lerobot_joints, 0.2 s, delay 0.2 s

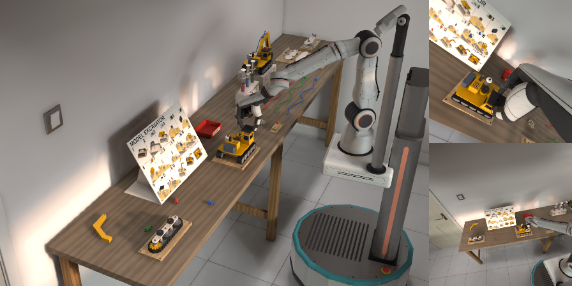R joints -32 -3 118 -48 46 49, 540 225 151, 0 0 -100, 99 -11 0, 25, tips 21 34 177, 21 96 178, 9 64 89, -15 61 80, -31 59 72. Torso joints 426. Base. Camera -134 2365 1447, 31 -79 -53, -93 -37 0
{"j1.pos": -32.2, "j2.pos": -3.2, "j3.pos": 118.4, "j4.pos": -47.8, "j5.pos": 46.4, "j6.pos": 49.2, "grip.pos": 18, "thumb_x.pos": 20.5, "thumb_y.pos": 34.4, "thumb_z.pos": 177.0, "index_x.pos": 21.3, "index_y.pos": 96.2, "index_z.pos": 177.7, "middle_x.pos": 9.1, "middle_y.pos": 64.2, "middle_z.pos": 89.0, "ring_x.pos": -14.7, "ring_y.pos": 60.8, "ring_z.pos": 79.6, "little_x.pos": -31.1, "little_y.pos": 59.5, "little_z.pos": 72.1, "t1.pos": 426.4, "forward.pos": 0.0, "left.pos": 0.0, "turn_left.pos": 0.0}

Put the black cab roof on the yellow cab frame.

{"j1.pos": -32.4, "j2.pos": -2.8, "j3.pos": 118.5, "j4.pos": -48.4, "j5.pos": 46.5, "j6.pos": 50.3, "grip.pos": 7, "thumb_x.pos": 21.1, "thumb_y.pos": 46.5, "thumb_z.pos": 174.9, "index_x.pos": 22.7, "index_y.pos": 85.2, "index_z.pos": 175.3, "middle_x.pos": 9.1, "middle_y.pos": 64.2, "middle_z.pos": 88.9, "ring_x.pos": -15.0, "ring_y.pos": 61.3, "ring_z.pos": 79.3, "little_x.pos": -30.4, "little_y.pos": 59.4, "little_z.pos": 72.1, "t1.pos": 426.4, "forward.pos": 0.0, "left.pos": 0.0, "turn_left.pos": 0.0}
